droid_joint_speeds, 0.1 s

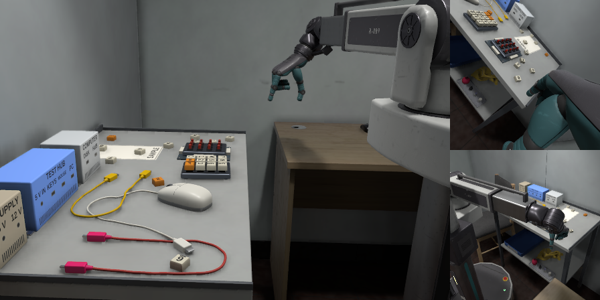R joints 98 89 159 37 -93 -96, 65 -620 128, 0 1 -100, 100 -3 0, 53, tips 15 -2 122, 15 96 120, 7 36 87, -9 32 79, -18 32 71. Torso joints 692. Base. Camera 622 562 350, -28 -91 -29, -96 29 2

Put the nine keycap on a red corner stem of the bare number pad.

[-0.44, -0.04, -0.052, -0.01, 0.41, 0.50, 0.56, 0.000, 0.035, 0.000, 0.002, -0.036, 0.015, 0.000, 0.000, 0.000, 0.000, 0.000, 0.000, 0.000, 0.000, 0.000, 0.000, 0.000, 0.000, 0.00]
